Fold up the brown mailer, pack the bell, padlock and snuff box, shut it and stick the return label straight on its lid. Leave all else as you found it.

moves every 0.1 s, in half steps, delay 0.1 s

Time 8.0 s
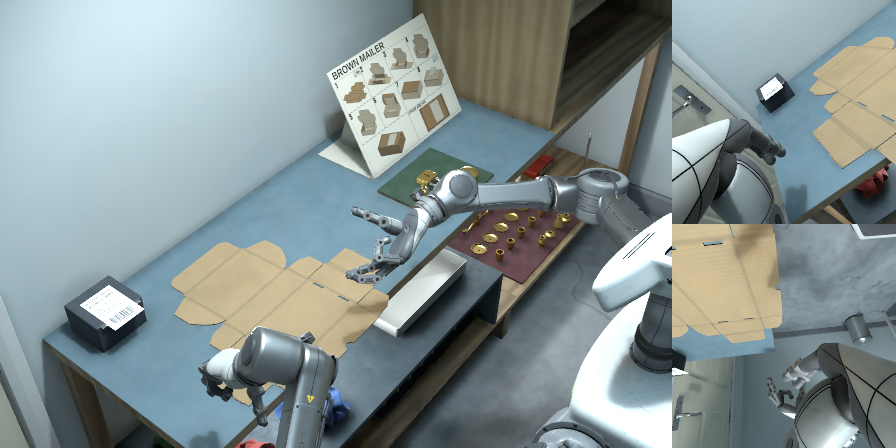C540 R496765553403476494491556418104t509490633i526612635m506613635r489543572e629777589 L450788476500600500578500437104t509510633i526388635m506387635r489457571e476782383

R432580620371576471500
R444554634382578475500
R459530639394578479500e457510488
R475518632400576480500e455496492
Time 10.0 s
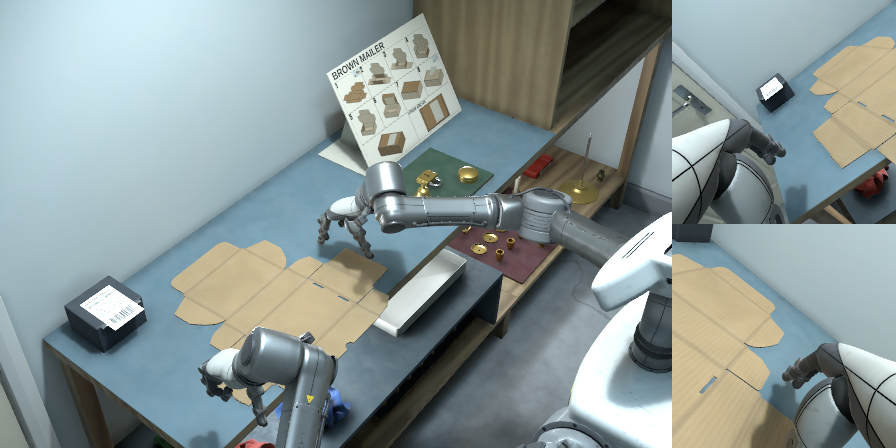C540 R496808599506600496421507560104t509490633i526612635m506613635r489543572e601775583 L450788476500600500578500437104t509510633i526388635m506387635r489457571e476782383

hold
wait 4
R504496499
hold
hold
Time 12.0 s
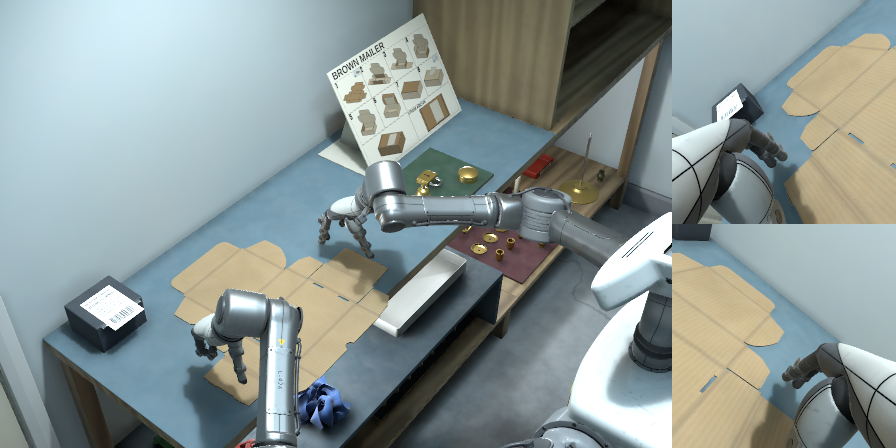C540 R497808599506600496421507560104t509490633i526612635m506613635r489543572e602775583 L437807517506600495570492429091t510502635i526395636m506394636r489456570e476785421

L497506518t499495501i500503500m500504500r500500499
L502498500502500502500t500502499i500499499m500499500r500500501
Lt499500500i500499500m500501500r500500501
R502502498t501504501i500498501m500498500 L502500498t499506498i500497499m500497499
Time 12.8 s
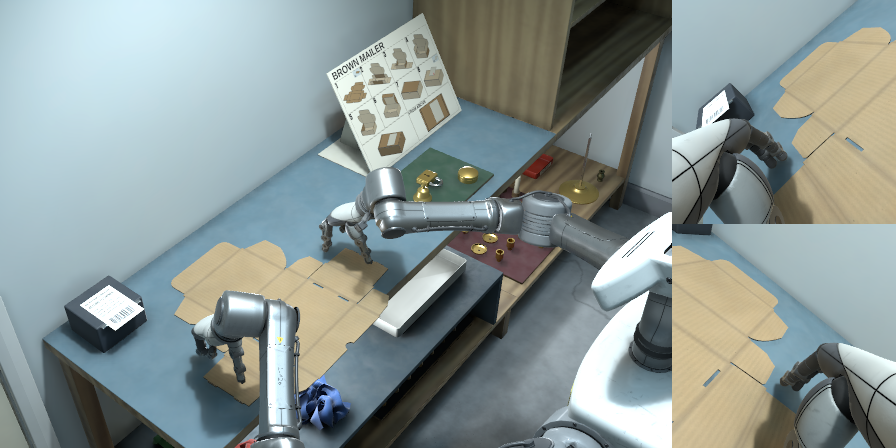C540 R497815598506600496421507560093t510496634i525603637m506608635r489543572e602779582 L437815519505600495570493429092t510503634i526395636m506395635r489457571e477788422

R511528494t500499499i500505498 L510528492r500500501
R517508487i500503498 L517510487r499500500
R533504475t500499500i500501499e525508506 L530502477m501501501
R547502466498502500500e539510511 L540502470498502498500m501503501
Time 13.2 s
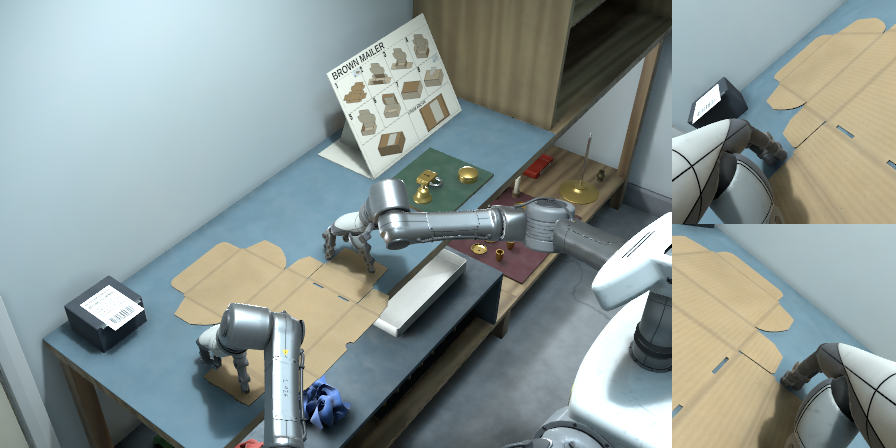C540 R500818596505600497421506560096t510495633i525604637m506610635r489543571e606782582 L440818517504600496570494429097t510505634i526392635m506390635r489457571e478792419

R556502459e543512510 L547502466m501504501
R556502459498504498500i501504497m500497500 L547502464498504498500m500505501
R556502459i501506496 L547502464m500505501
R552502460498502498500i501505496m500496501 L542502467i500501500m500504500
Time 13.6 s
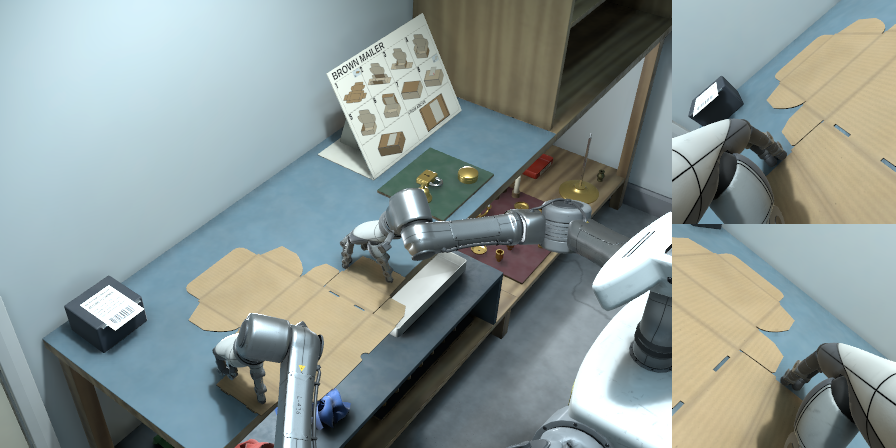C540 R511818588504600497422505562097t510495634i526607635m507609635r489543571e616785584 L449818510503600496569495428097t510505634i526392635m507392635r489457571e480795411

R535502474i500502498 L528502479498502498500
Ri500499501 L512502490
Ri500497502m501496501
Lm500501501
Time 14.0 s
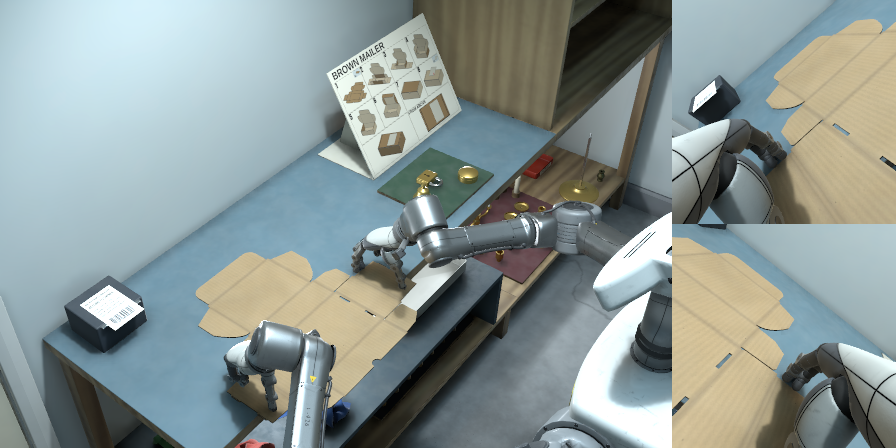C540 R515818585504600497422505562097t510495634i526609634m507608635r489543571e620786584 L452818507504600496568494427095t510505634i526392635m507394635r489457571e480796408

R502502498 Li500501501
Rm500496501 L502502498498500498500
R502500498t500502500i499497500m500498500 L500496498m500500501
R500486502495500503500t500501500i499498501m500496500 L495464503i500502500
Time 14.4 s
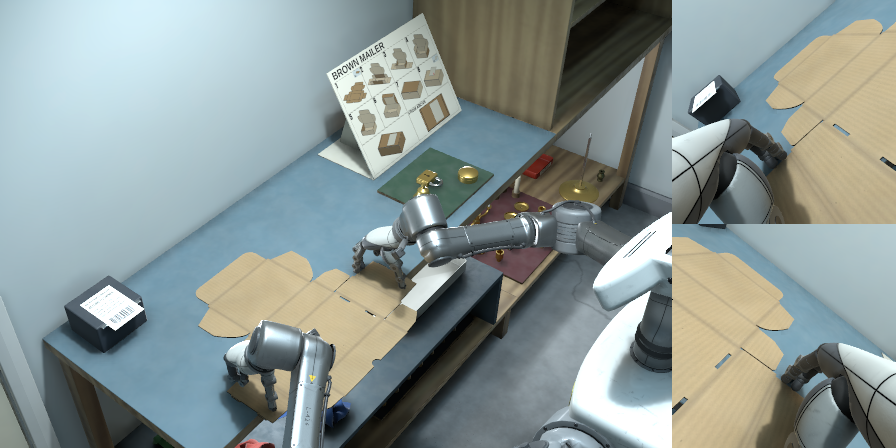C540 R515818585504600497422506562096t510496634i526607635m507608635r489543571e620786585 L452818507504600496568494427095t510505634i526392636m507394636r489457571e480796408

R501472504494502509500t500502500i500497501m500499500 L488426510i500501500m500501500
R512478500493502519500t500504501i500497501m500499500 L483400517504506503500i500499500m500499499
R523496494492500523500t500508501i500495500m500498500r500501498 L482398519507512505500t500494501i500501500m500502499r500500499e476446520
R521516496493500517500t500501500i500499500m500498500r500500501 L482400519511516508500t500500499i500500499m500500499r501500500e477446516
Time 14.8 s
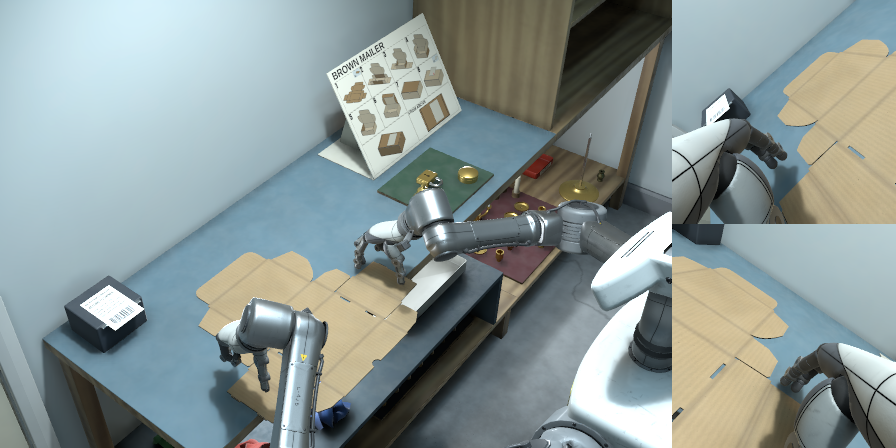C540 R517815585493599492422500563087t510500634i525603636m507605635r489543570e626788585 L449801511503600497565496424094t510504634i526393636m507395635r489457571e475787412

R509524497t500502500m500498500r501500500 L482402519511516508500t500498500i500503500m500504500
R500526498t499496499m499500500r500500501 L480406521511516508500t500499499i500504500m500504500r500500501
R500520498502500502500m500501500 L479408527511514508500t501496500i500505500m500505500
R505516497507500507500m500501500 L480420543511510508500
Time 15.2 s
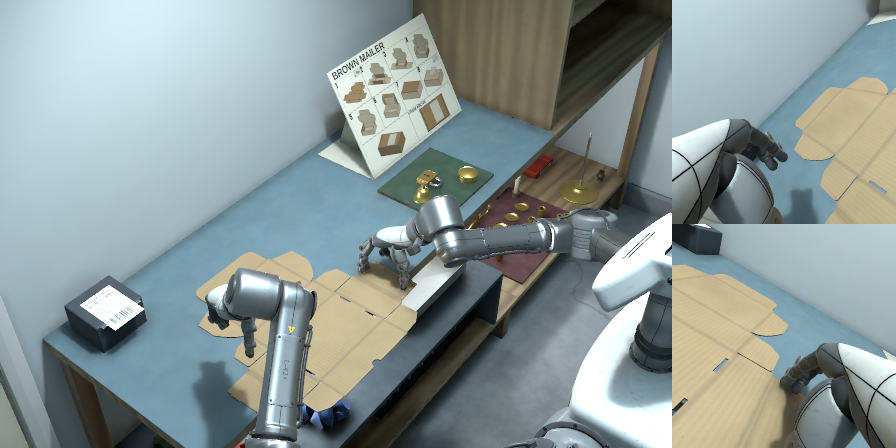C540 R517818584489599491422497563087t510500634i526604636m507603635r489544571e629791584 L444781516497600505556506417085t510500634i526398636m507399635r489457572e472776416

R507514495513500517500 L481438564511506508500t500498500m500501500
R509514493518500523500t500497500m500502501e537534484 L484464582509500508500t500492500i500503500m500504500r500500498
R509512493518500525500 L486484593507494505500t500499500i500501500m500501500r500500499
R509514493518500525500m500503501 L487494599507492505500t500499500i500501500m500501500
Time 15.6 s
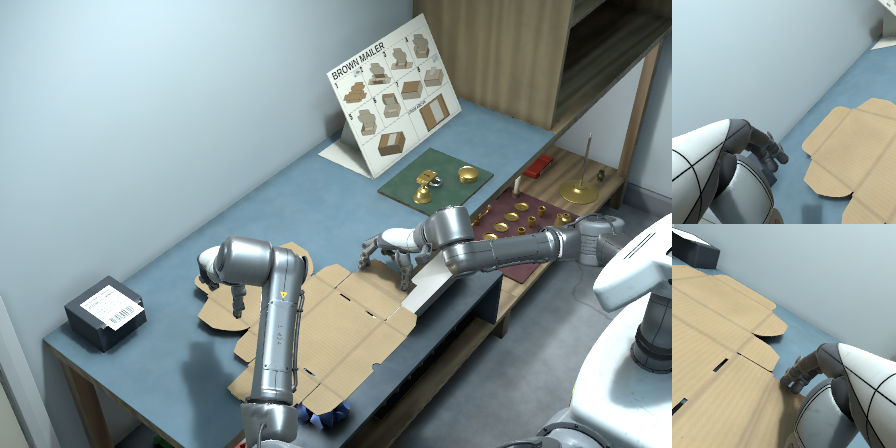C540 R518817584476597502424480562087t510499634i526604636m507603635r489544571e635795582 L440772532493599511555513417077t511495634i525401635m507403635r489457570e473770430

R509514495520500526500 L486498601507490505500t500501500i500501500r500500501
R509514495520500526500t500497499m500503500 L487500599507490507500
R507516495520500526500t499496499m500503500 L487500599507490507500m500501500
R507516495520500526500m500503500 L487500599507492507500t500497500i500501500m500502500
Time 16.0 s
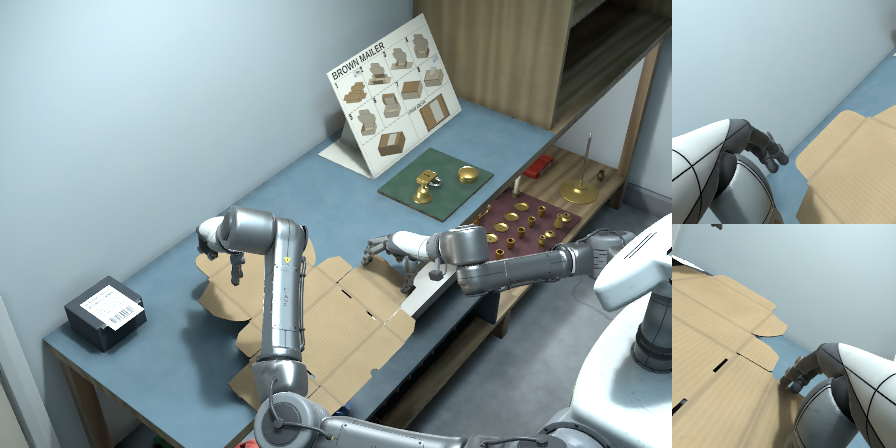C540 R519816583462592513428462558088t510499634i526604636m507603635r489544571e640801579 L437772550490599513559517421078t511496634i525402635m507402635r489457571e477766444

R505516497518500523500m500503500 L489500600507492507500t500492500i500504500m500504500r500500497
R502516498511500516500 L489500600509490508500t500500499i500501500m500501500r501500500
L488500593509490506500t500502500m500499500r500500501
Rt499496500 L492500559i500499500
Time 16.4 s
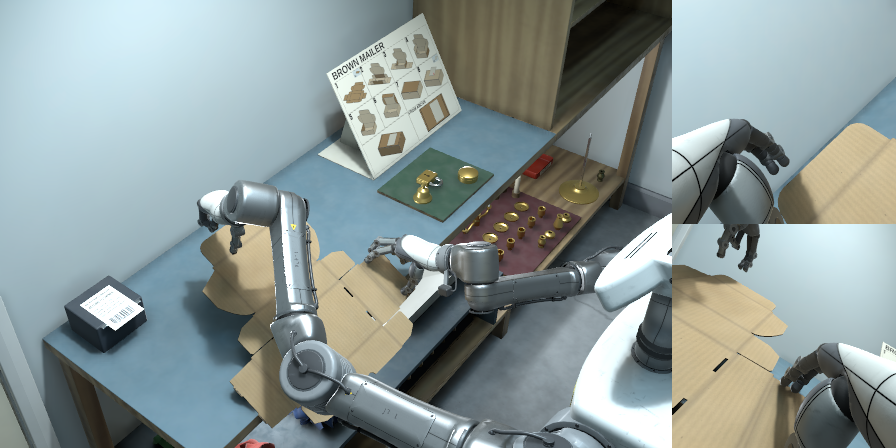C540 R520815582452585522434448554088t510499634i526604636m507604635r489544571e645809573 L434771573486597517563522426073t511493634i525404635m507404635r490457571e489756468

Rt499495500
hold
hold
Rt499496499i500501500m499500501
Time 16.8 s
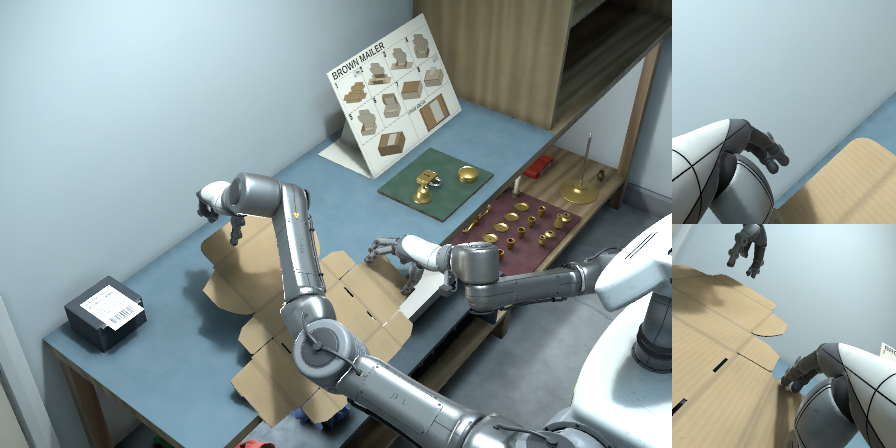C540 R520815582452585522434448554088t510499635i526604636m507604635r489544571e645809573 L434771575485597518563524427075t511495634i525403635m507404635r489457572e491755470

Rt500502500i500499500m500497500r500500499
Rt500508500i500496500m500495500r500500497 L498526502
Rt500509501 L495568503
Rt500508501r500500497 L500582498
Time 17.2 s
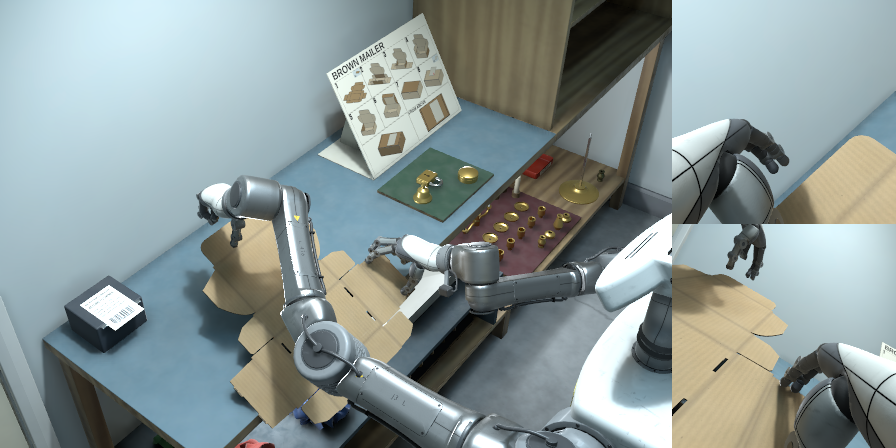C540 R520815582452585522434448554086t510500634i525600636m508604635r489544569e645809573 L434777576484597518563524427075t511495634i525403635m507403635r489457572e492758470

Rt500505501m499497501r500500497 L510556492
R493518505496500497500t500504500i500501500r500500497 L517518485
R490518508490500490500t500502500i500502500m499498501r500501497 L519492483
R488520510485500483500t500501500m499499501r500501499 L519482483e485504479
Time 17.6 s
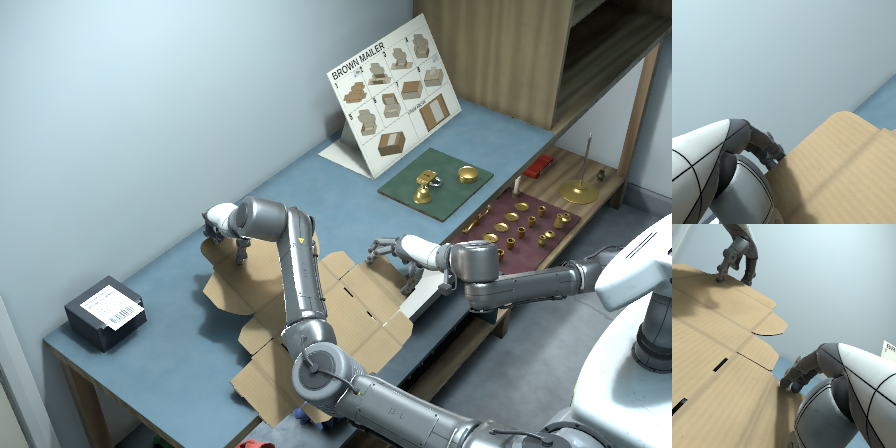C540 R520816583455587519432453555086t510500634i526601636m508603635r489544565e644807575 L436783574484597519563525427076t511495634i525402635m507403635r489457572e490766466

R488522508481500478500r500500501 L517482485e487498483
R490524508482500477500t500501500i500501499r500500503 L521482483498500500500i501503500
R490524508481500478500m499501500e470466521 L526480480i501504500
R493524507479502478500i500501500r500500503 L531480475i501505500
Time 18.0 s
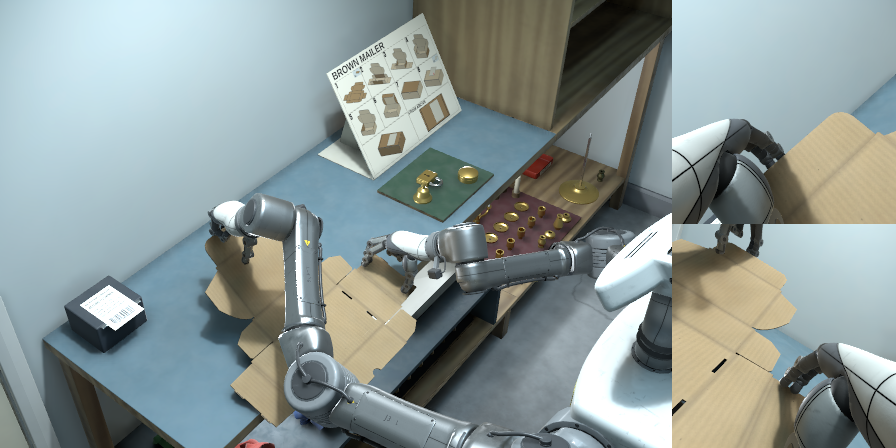C540 R518817584470595507425471560088t510498633i526602635m508602635r489544567e638798580 L441779570484597518564525427077t511495634i526401635m507403635r489457572e487767462

R493524507480502476500 L533482473
R495524505480500476500 L534482469498506498500i500506501
R495526503482502477500 L537482464495514495500
R498524502485502483500r500499501 L540476456493524495500i500505501
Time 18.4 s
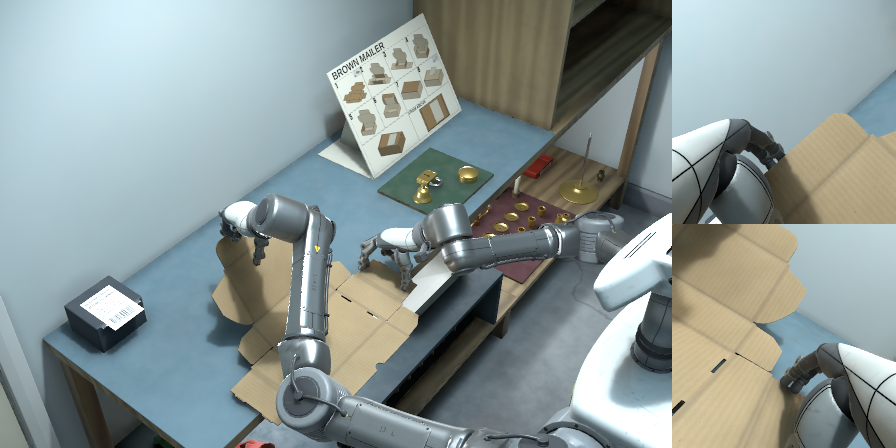C540 R517818584486599494422493562088t510498633i526603636m508602634r489544569e631791584 L448775564485597518561523424076t511495634i525403635m507403635r489457572e483769456

Rt500501500i500501500 L548466447491532494500
R502518498496502497500 L553462442489536494500
L555464441487536492500e475478459
L555468441487536492500
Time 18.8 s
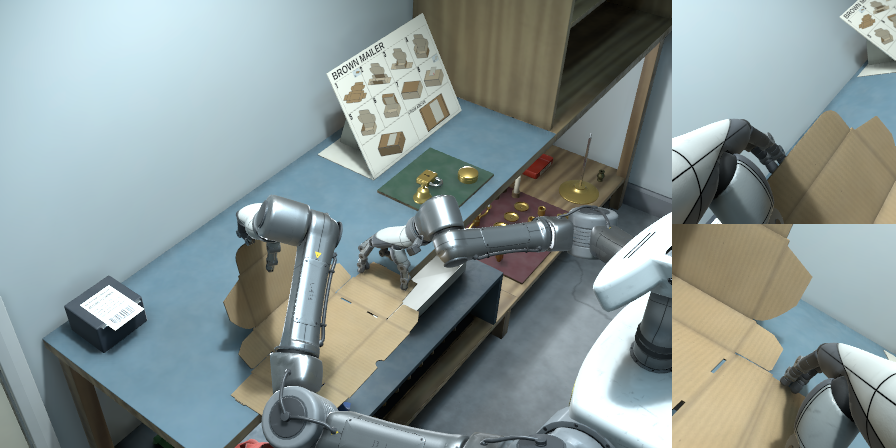C540 R517819585490599490422498562089t510498633i526604636m508602634r489543570e629789584 L459769552492599514542516411074t511495634i526405636m507403635r489457572e478768446

L553474442487536494500
L552480444487536496500
L552486446487536496500i500501500
Rr500500501 L552494446487536496500
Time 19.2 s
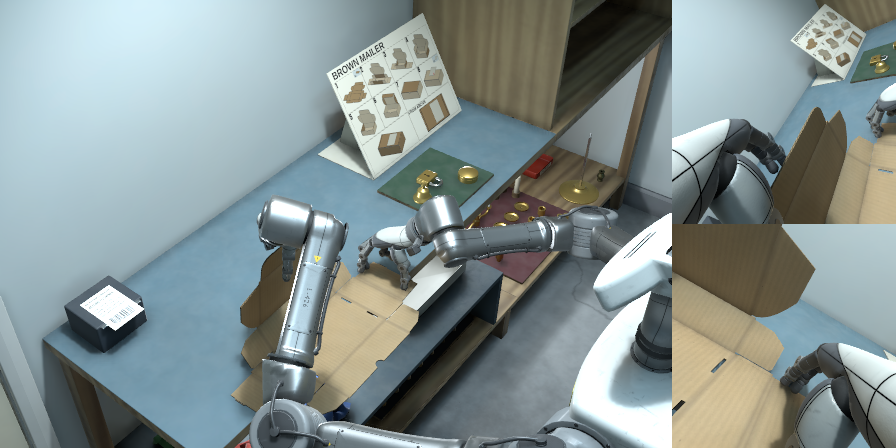C540 R517819585490599490422498562089t510498633i526604636m508602634r489543570e629789584 L470765540497600507518507402075t511495634i526405636m507403635r489457572e475765439

L552502448487534496500
L551510450487534496500
L551516452486536498500
L550524460488536500500
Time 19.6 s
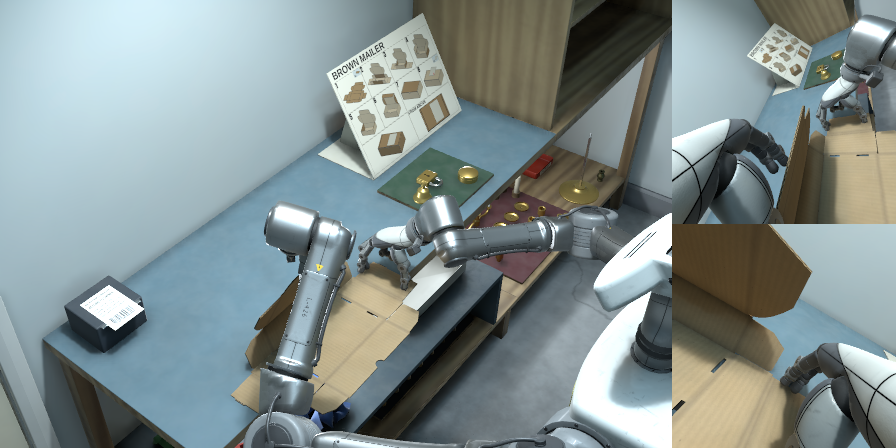C540 R517819585490599490422498562089t510498633i526604636m508602634r489543571e629789584 L481767529499600499493498400075t511495634i526404636m507403635r489457572e473766434

L546534471488536500500
L539548487490536498500i500501500
L536558504492536499500
L525566519496534499500i500499499
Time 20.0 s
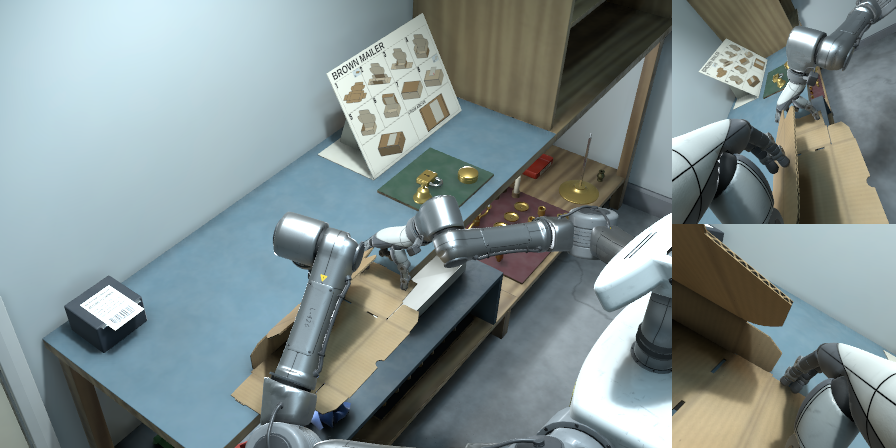C540 R517819585490599491422498562089t510498633i526604636m508602634r489543571e629789584 L490776526497600493468492406074t511495634i525406636m507403635r489457572e474770434

L513574531498530500500
L499580538498524500500
L492582545500518500500i500498500
L492566535500512500500
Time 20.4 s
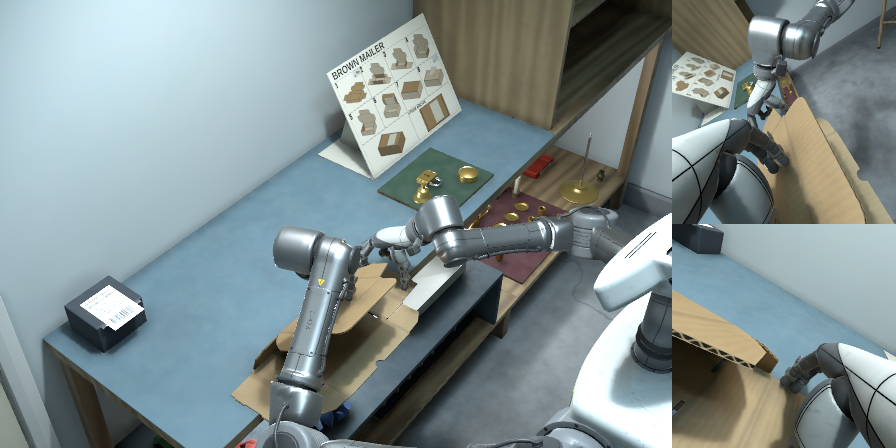C540 R517818585490599491422498562089t510498633i526604636m508602634r489543571e629789584 L490792533496600492451491413075t511495634i525405635m507403635r489457572e477777439

L495534517
L499508504502502502500
Li501499501
hold
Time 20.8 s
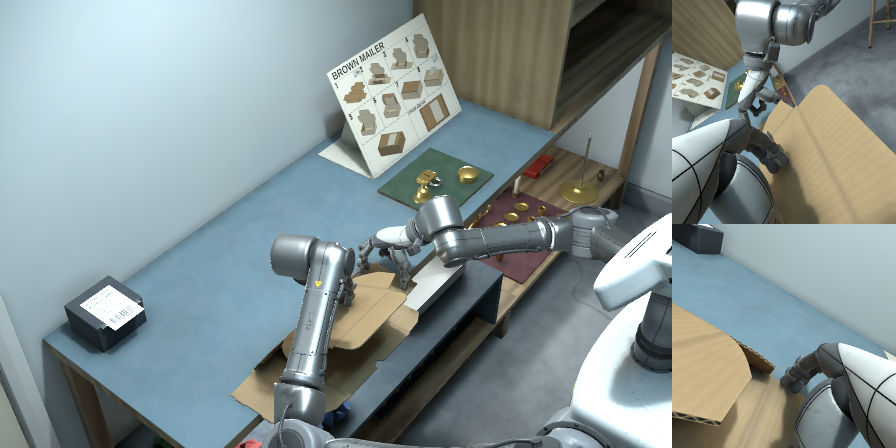C540 R517818585490599491422498562089t510498633i526604636m508602634r489543571e629789584 L490796536495600493449491415075t511495634i526404635m507403635r489457572e479779440

hold
hold
L491456507
L481414513i500499500
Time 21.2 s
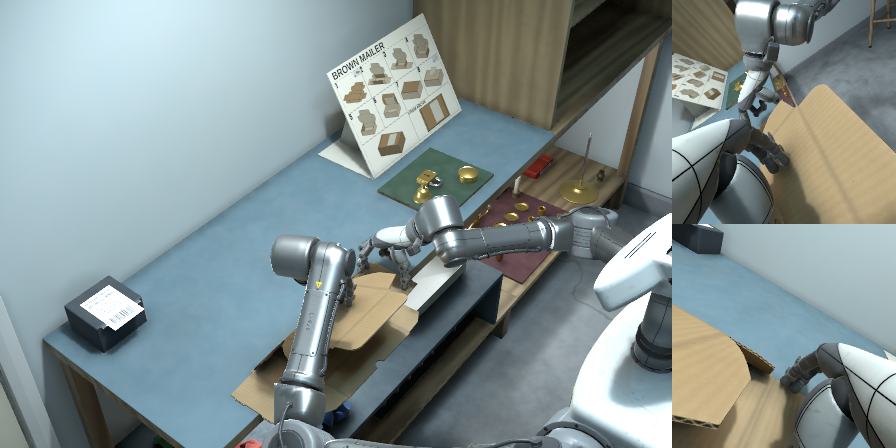C540 R517819585490599491422498562089t510498633i526604636m508602634r489543571e629789584 L489793536495600493449491415076t511495634i526403636m507403635r489457572e478777441

L474394520503500507500
L470398521508498514500
L463400524513498520500i499501499
L459408527516498525500
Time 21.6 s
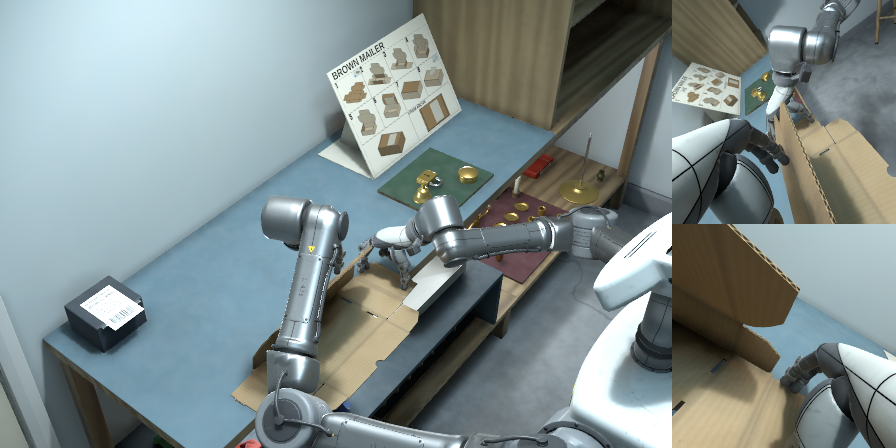C540 R517818585490599491422498562089t510498633i526604636m508602634r489543571e629789584 L482772541487599498450491414076t511495634i526403636m507403635r489457572e477762446

L449428538517498529500
L439448548516496533500
L441454547517496531500
L454454533516494527500t500499500i501503501m500502500
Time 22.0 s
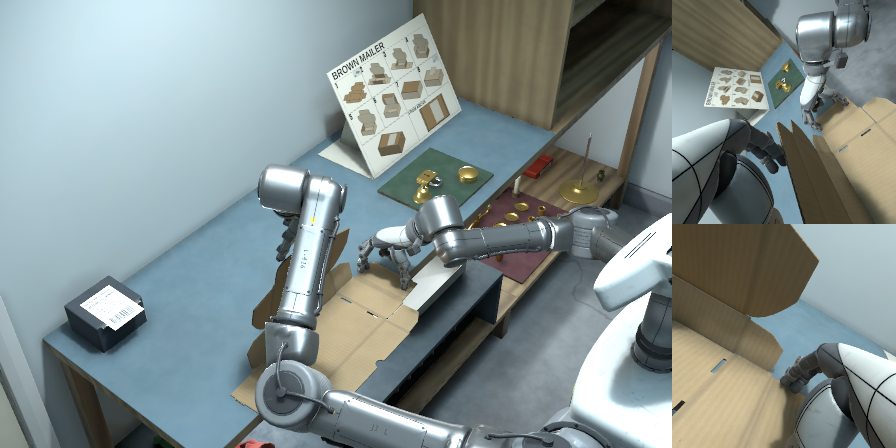C540 R517819585490599490422498562089t510498633i526604636m508602634r489543571e629789584 L470759550467594508454491412075t511495634i525404635m507403635r489457572e478752451

L491464494512492514500t501496500i501504500m500504500
L530486457508492499500t500494500i500504500m500503500r500500499
L552516434504492487500t500500499i500501500m500501500r500500499
L554544432504494478500t500499500i500503500m500503500r501500500
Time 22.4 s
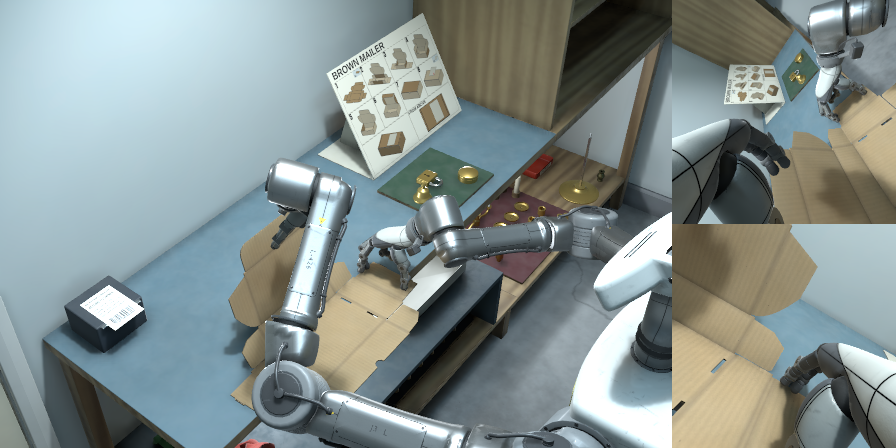C540 R517818585490599490422498563089t510498633i526604636m508603634r489543571e629789584 L473755544464592512459496409067t512491634i526408635m507407635r489457571e475755445

L539574452500498480500t501496500i500506500m500505500r500500501
L519596473497502483500t501493500i500507500m500506500
L504610489494504487500t501491500i500505500m500505500
R504518499 L497612495494506489500t502490500i500505500m500506500
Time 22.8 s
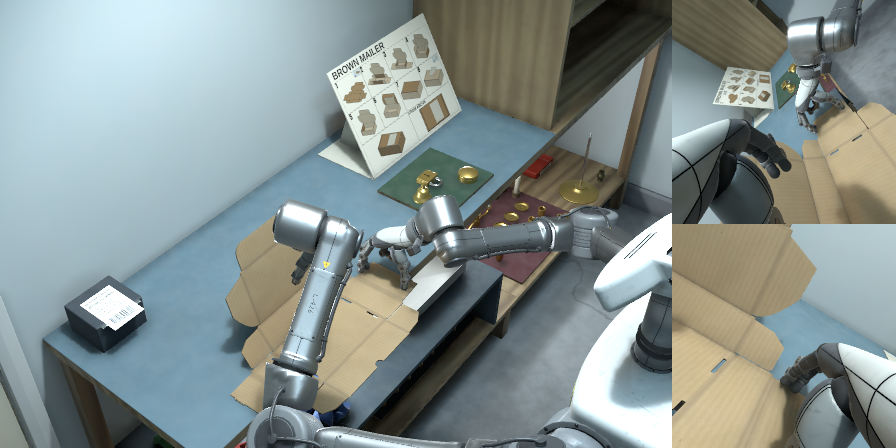C540 R517818585490599490422498563089t510498633i526604636m508602634r489543571e629789584 L479773538475596511459500409056t513485634i526414635m507413635r489457572e475770436

L494612497494506489500t501496500i500505500m500505500
L494610497496506489500t500497500i500505500m500505500
L494610499497504493500t500498500i500505500m500505500
L494610501499502496500t500497500m500505500
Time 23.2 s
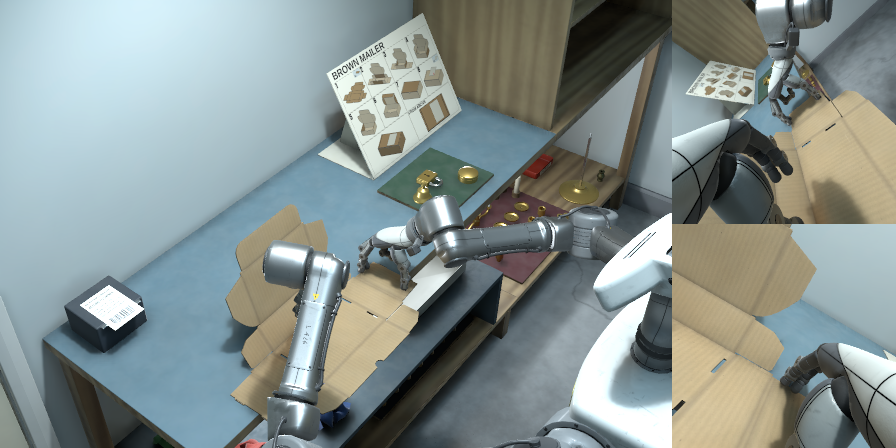C540 R517818584490599491422498563089t510498633i526604636m508603634r489543571e629789584 L478796537482598509455500411044t514480634i526421635m507419635r489457572e477782432

L493608503t500499500i500500501m500501500
L495604503t500493499i500503499m500503499r500500498
L498584502t500500501i500501500m500501500r500500499
L500558500t500499500i500502500
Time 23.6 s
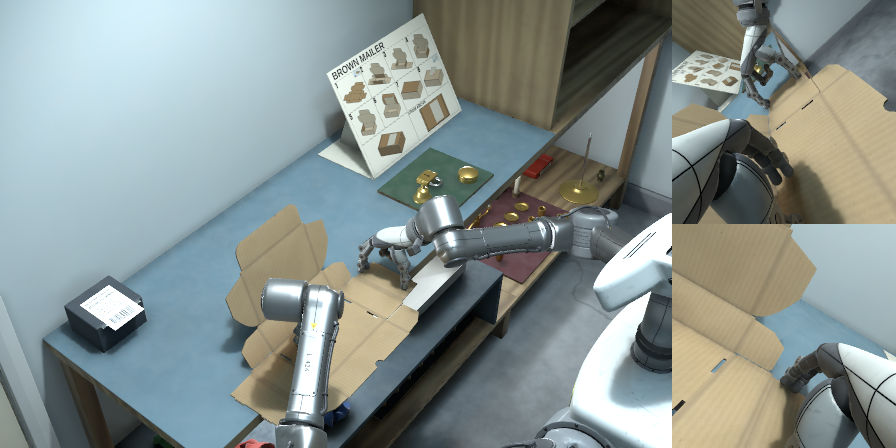C540 R517818584490599490422498563089t510498633i526604636m508603634r489543571e629789584 L476817538483598509455500411036t514475634i526423635m507423635r489457571e481793430

L500528500i500499501r500500501
L498524498
L498524498496500501500i501496501
Li501495501
R502512498500500500500m499500501 Li502494501
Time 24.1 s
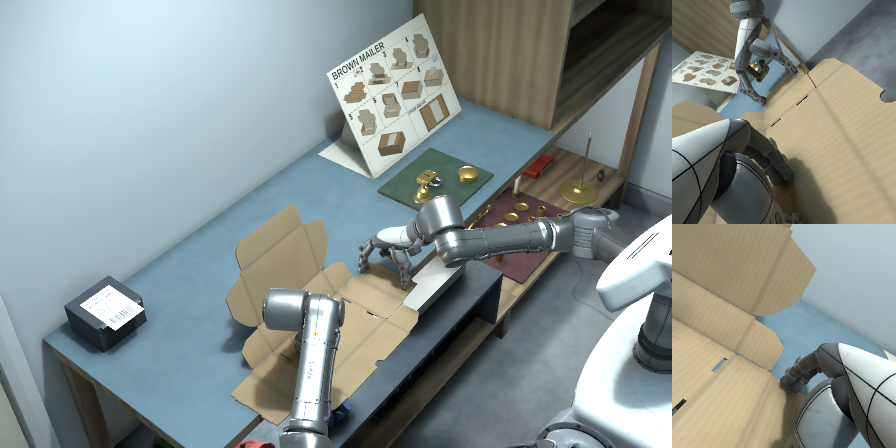C540 R518818584490599490422498563088t510499633i526604636m508604634r489543571e629789584 L477818538484598511455502411036t514476634i525426634m507423635r489457571e482794429

R506486487504498503500i500499500m499500501 Lt500500501i502494502
R513456472507496505500t501504501m499497501r500500501 Li502493503
R520452445516496513500t501506501i500496500m500495501
R524472419523496520500t501507500i500494500m500494500 Li502491503
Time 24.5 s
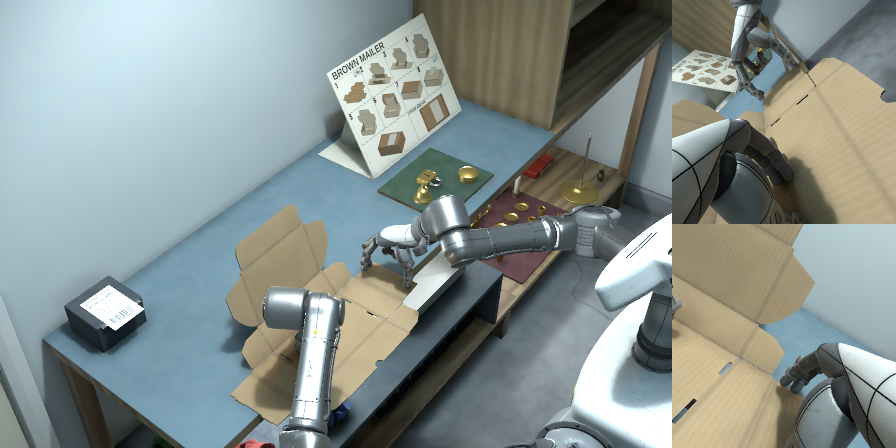C540 R520812579485599496421491560083t511503634i526602636m507601635r489543571e631789585 L477818538483598510455502411036t514477635i525426634m507423635r489457571e482794430

R527492405526496523500t501503500i500492500m500492500
R527496403529496521500t501503500i500491500m500495500e510548475 Li503490502
R527496405529496521500t501505500i500490500m500494500 Li503489502
R525496405526496523500t501509500i500489500m500492500 Li503488502
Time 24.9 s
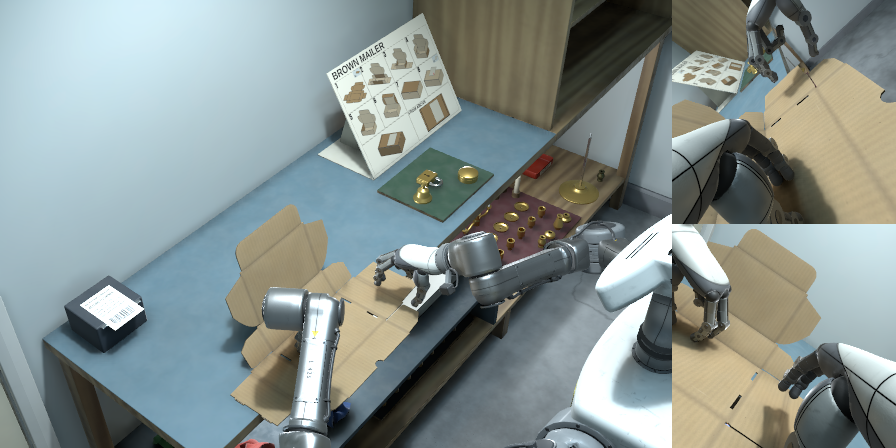C540 R525810560469594516423466554068t512508634i526591636m507594636r489543572e634799579 L477818538484598511455502411036t514476635i525426635m507423635r489457571e482794429

R518504410526496523500t502510500i500496500m500490500
R509510416524494525500t502510500i500496500m500494500 Li503487502
R499518425521494528500t501503500i500496500m500495500e500556455 Lt500501499
R490524429517494529500t500503500i500495500m500495500e502552456 Li502486502
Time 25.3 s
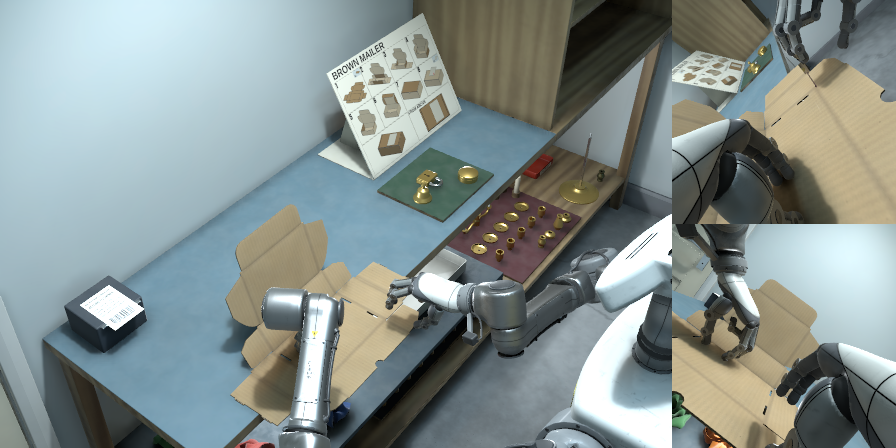C540 R527811544452582530430443543049t513519634i526584636m507585636r489543572e634812570 L477818538484598511455502411036t514475634i526425635m507423635r489457571e482794429

R482536440516494527500t500501500i500498500m500498500 L500524498
R475544455512494522500t501511499i500495499m500495499r500500498 Li502485502
R454542494508496514500t500501500i500499500m500499500r501500500
R438526528t500504499i500497499m500497499e475490506 Li503485502
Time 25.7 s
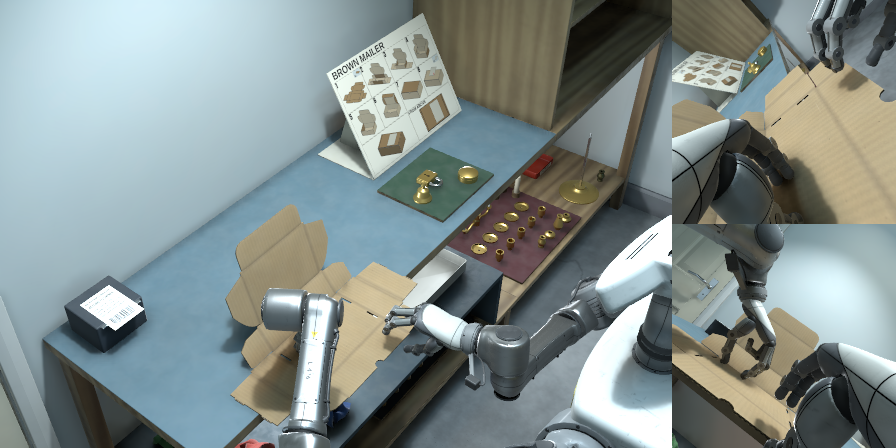C540 R521818535439571536439429535038t514525634i526579635m507579635r489543570e634820562 L477818538484598511455502411037t514476634i525424635m507423635r489457571e482794429

R454490531t499497500i500501500m500501500r500500501e470478519 Li503485502
R481456515t500499500i500501500e472478520 Li503484502
R488442508498498498500
R479442517497500495500
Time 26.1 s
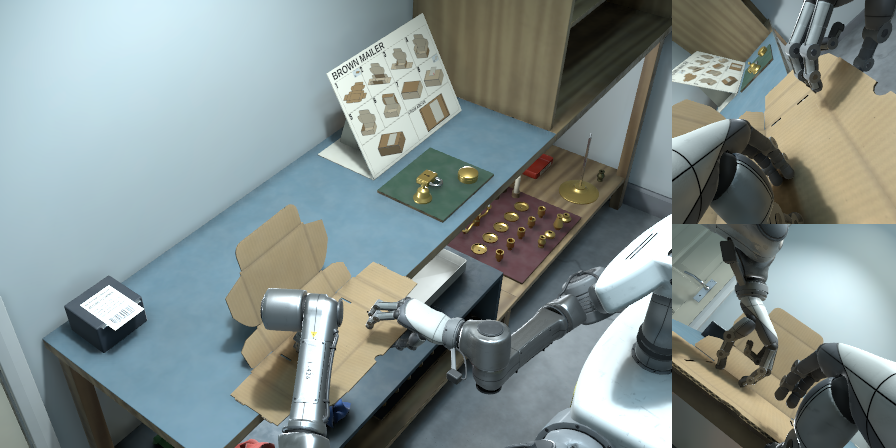C540 R514812539439571535438430535047t513516634i526580635m507580635r489543571e628816566 L476818538484598511455503411037t514476634i526424635m507423635r489457571e482794429

R467450527495500491500t501506500 Li503483502
R458462533492500486500t501509500e451456526
R451478536489500480500t502513499 L502524498
R446492539486500475500t502515499 Li503483502
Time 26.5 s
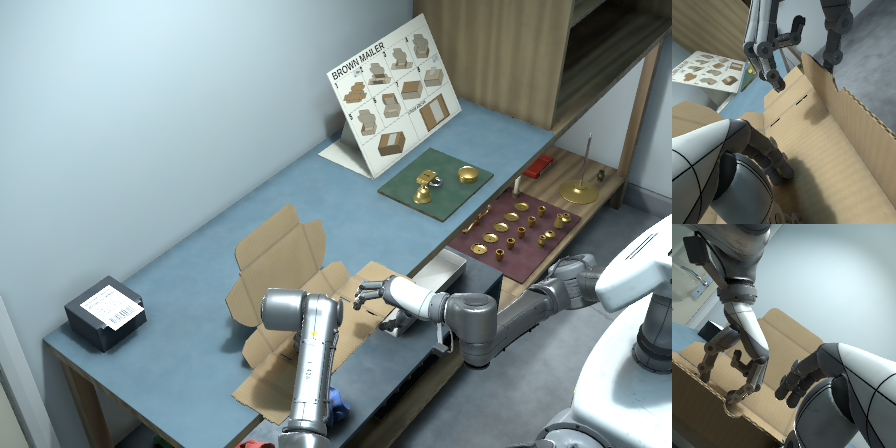C540 R507805545446578531432438539051t512513634i526580635m507580635r489543571e618808571 L476818538484598511455502411038t514476634i525423635m507423635r489457571e482794429

R448508540486500475500t503515499
R453518536488500478500t503515499
R470514523492500486500t503516498
R490506508e491488505 Li503484502
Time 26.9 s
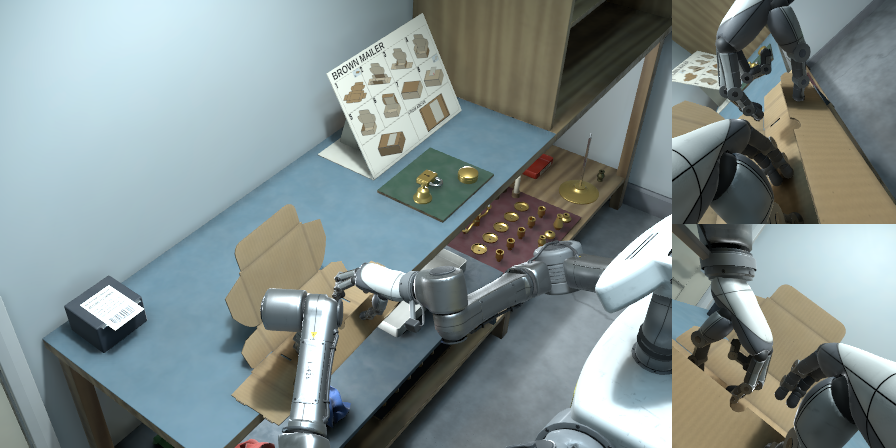C540 R498807552459588523423453543041t514522634i526580635m507580635r489543571e611802573 L476818538484598511455503411038t514476634i525423635m507423635r489457571e482794429

R518496489e508500503
R539488472502500502500e514508500
R549496464497500495500t500502500e511510498
R551512466492500486500t500499501e507506497
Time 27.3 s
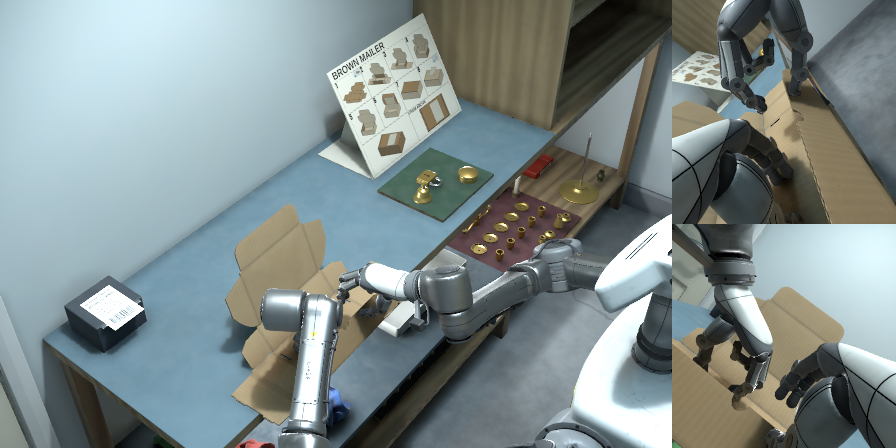C540 R504805547459588523423453544033t515531633i526580635m507580635r489543571e612803573 L476818538484598511455503411038t514476634i525423635m507423635r489457571e482794429

R549528486489500480500t499496501e517502505
R548534506489500480500t499495501e531498509 Li504485502
R532524512t499494500
Rt499494500
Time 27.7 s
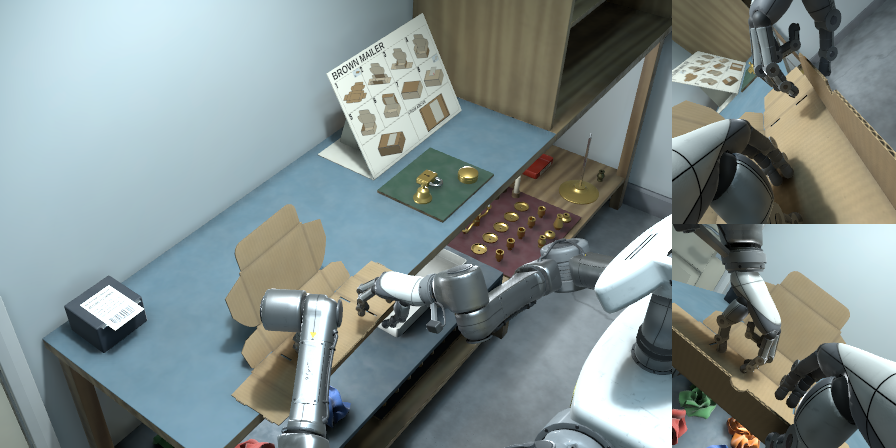C540 R513810546469594517419465546037t515526634i526580635m507580635r489543571e616803574 L476818538484598511455503411038t514476634i526423635m507423635r489457571e482794429

R502502500
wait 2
Lt500500501
R500502502
Li503484502
R500502502
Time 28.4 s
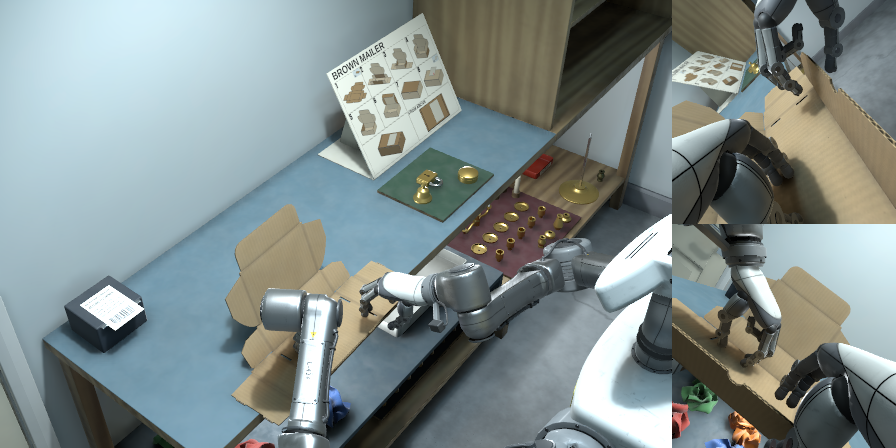C540 R514811546470594517418465546042t514521634i526580635m507580635r489543571e617803574 L476818538484598511455503411038t514476634i526423636m507423635r489457571e482794429

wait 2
R520506536497508495500
R543514570495514493500
R554516589495518491500e567484526
R546514583495516493500e559478524
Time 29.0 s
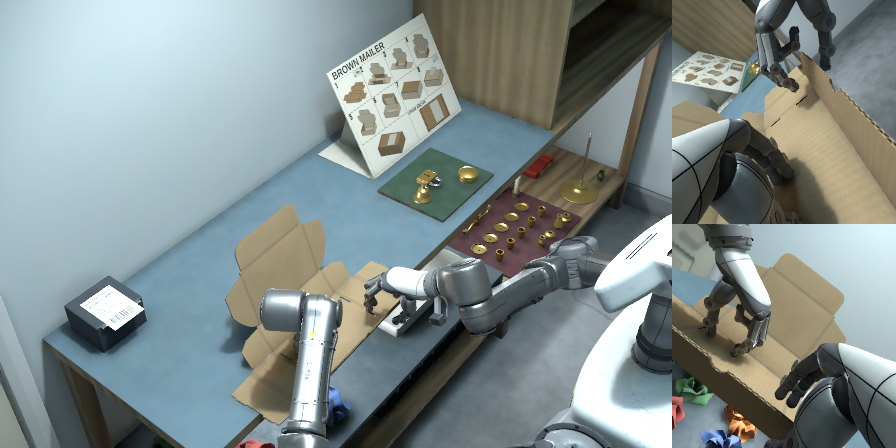C540 R518813553473595517420468551042t514521634i526580635m507580635r489543571e623802576 L476818538484598511455503411038t514476634i526423636m507423635r489457571e482794429

R507504566497508495500
R466496545498496498500
R443486526497486493500 Li504483501
R437482513494482489500
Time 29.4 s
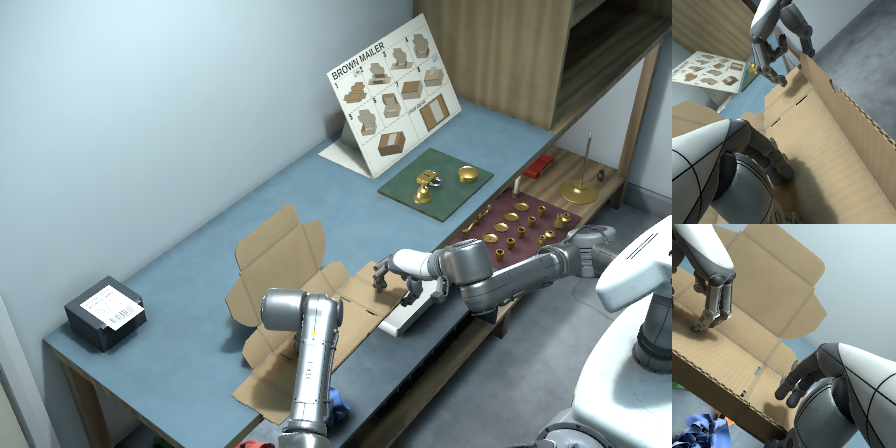C540 R519814567478596515421473555043t514520634i526580635m507580635r489543571e627796581 L476818538484598511455503411038t514476634i525423636m507423635r489457571e482794429

R436482497491478484500
R438488481489474480500
R447494466490472478500t500503500
R455500458490472478500 Li503483502
